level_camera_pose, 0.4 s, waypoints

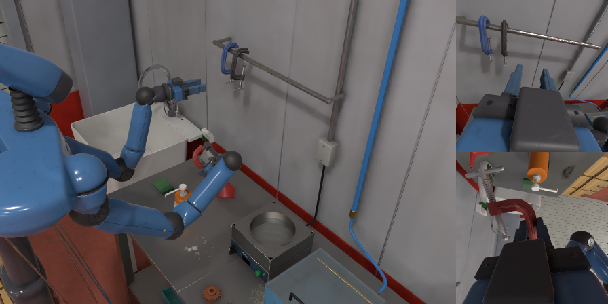R -88 1099 1415, -51 64 57, -57 25 -78, 21. L -100 789 1558, 89 1 46, 46 -1 -89, 40. Camera 1437, 1 58 81, 100 -1 0
R478775604449564557443525422021 L475697640589501546546499411040

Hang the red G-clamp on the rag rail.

R481744620447542574420504441000 L472705629592501540540499408040
